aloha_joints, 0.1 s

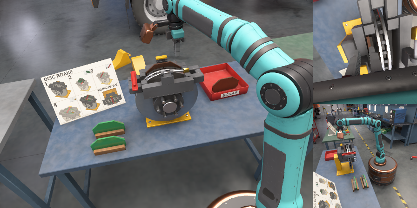R joints -17 9 77 -1 94 -73, 712 196 400, 0 -1 -100, -100 0 0, 20. Base. Camera -136 391 861, 74 -6 -67, -16 -98 -10
[-0.295, 0.150, 1.347, -0.009, 1.642, -1.273, 0.18, 0.000, 0.000, 0.000]

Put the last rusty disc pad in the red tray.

[-0.338, 0.142, 1.395, 0.001, 1.597, -1.228, 0.18, 0.000, 0.000, 0.000]
